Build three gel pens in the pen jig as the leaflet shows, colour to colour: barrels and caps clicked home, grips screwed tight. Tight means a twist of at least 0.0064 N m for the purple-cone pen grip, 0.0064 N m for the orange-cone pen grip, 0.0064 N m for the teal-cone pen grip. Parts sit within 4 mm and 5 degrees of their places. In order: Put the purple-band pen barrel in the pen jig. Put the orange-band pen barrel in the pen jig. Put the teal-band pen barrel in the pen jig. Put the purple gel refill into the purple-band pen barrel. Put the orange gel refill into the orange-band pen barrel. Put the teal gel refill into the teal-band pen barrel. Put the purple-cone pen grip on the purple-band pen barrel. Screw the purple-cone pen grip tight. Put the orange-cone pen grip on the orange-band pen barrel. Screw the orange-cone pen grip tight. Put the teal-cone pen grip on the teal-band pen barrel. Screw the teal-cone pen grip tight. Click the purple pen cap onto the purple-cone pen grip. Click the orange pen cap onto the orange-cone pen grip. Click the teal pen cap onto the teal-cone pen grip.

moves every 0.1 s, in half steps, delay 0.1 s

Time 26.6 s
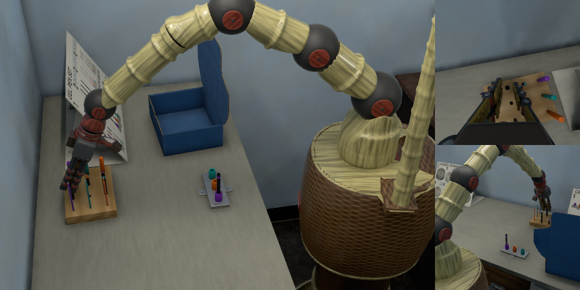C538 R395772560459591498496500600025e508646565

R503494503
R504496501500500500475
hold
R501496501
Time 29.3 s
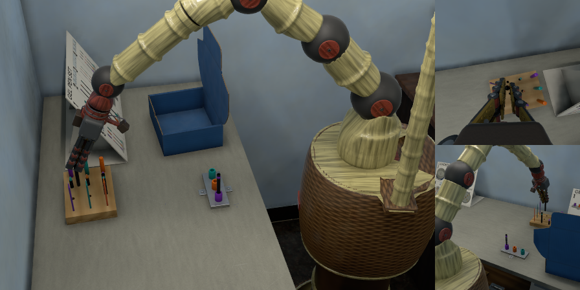C538 R405751561458590497493499600009e522628566

R599440513503490500500
R604452516503490500500
R610468519504492499500
R613476522507492496500
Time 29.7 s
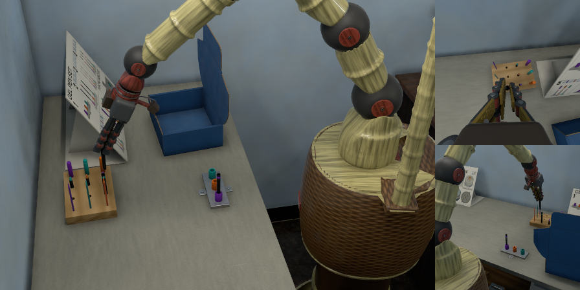C538 R426740564456590497486497599009e540614568

R614488523509490494500
R614494523506490494500
R614500523504490493500e556466507
R616504522503490494500
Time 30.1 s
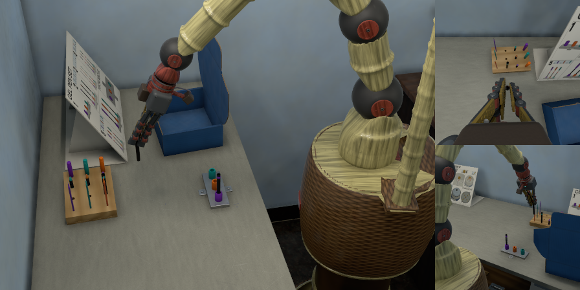C538 R450739569459591498479493598009e556605570

R614508520499490496500
R616516519496490496500
R613518519494490497500
R614524518493490498500e552492511
